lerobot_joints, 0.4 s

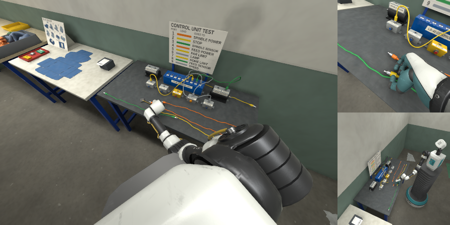R joints 17 -4 69 -18 -48 61, 571 -216 10, 25 32 -91, 70 -71 -6, 7, tips 17 31 105, 18 63 106, 6 44 73, -10 41 65, -21 39 59. Torso joints 438. Base. Head -33 55. Camera 53 -42 730, 48 -31 -82, -54 -84 0
{"j1.pos": 17.1, "j2.pos": -3.6, "j3.pos": 69.2, "j4.pos": -17.9, "j5.pos": -47.9, "j6.pos": 61.1, "grip.pos": 8, "thumb_x.pos": 17.5, "thumb_y.pos": 31.0, "thumb_z.pos": 105.0, "index_x.pos": 17.9, "index_y.pos": 63.1, "index_z.pos": 106.3, "middle_x.pos": 6.3, "middle_y.pos": 43.5, "middle_z.pos": 72.8, "ring_x.pos": -9.8, "ring_y.pos": 40.7, "ring_z.pos": 64.9, "little_x.pos": -21.3, "little_y.pos": 39.0, "little_z.pos": 58.5, "t1.pos": 438.2, "forward.pos": 0.0, "left.pos": 0.0, "turn_left.pos": 0.0, "pan.pos": -33.0, "tilt.pos": 55.0}

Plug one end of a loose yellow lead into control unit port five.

{"j1.pos": 18.8, "j2.pos": -2.7, "j3.pos": 64.8, "j4.pos": -17.6, "j5.pos": -45.2, "j6.pos": 62.0, "grip.pos": 11, "thumb_x.pos": 17.5, "thumb_y.pos": 28.8, "thumb_z.pos": 106.2, "index_x.pos": 17.9, "index_y.pos": 65.1, "index_z.pos": 107.3, "middle_x.pos": 6.3, "middle_y.pos": 43.3, "middle_z.pos": 74.6, "ring_x.pos": -9.8, "ring_y.pos": 40.6, "ring_z.pos": 65.7, "little_x.pos": -21.2, "little_y.pos": 39.0, "little_z.pos": 59.5, "t1.pos": 438.2, "forward.pos": -0.3, "left.pos": 0.1, "turn_left.pos": 0.0, "pan.pos": -33.0, "tilt.pos": 55.0}
